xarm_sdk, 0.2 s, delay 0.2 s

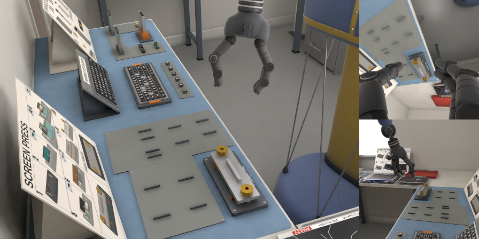R 661 98 193, 28 16 -95, -76 64 -12, 79, tips 0 -51 177, 15 50 178, -15 50 178. Camera 1212 802 703, -38 -73 -57, -86 50 -7
arm.set_servo_cartesian([660.6, 97.8, 193.4, -172.6, 17.5, -127.9])
arm.set_gripper_position(439)
arm.move_thumb(0.0, -51.3, 176.6)
arm.move_index(15.2, 50.1, 178.2)
arm.move_middle(-15.2, 49.7, 178.1)

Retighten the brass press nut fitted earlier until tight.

arm.set_servo_cartesian([650.0, 91.4, 200.2, -172.1, 19.4, -127.8])
arm.set_gripper_position(443)
arm.move_thumb(0.0, -51.6, 176.6)
arm.move_index(15.2, 50.0, 178.2)
arm.move_middle(-15.2, 50.2, 177.9)
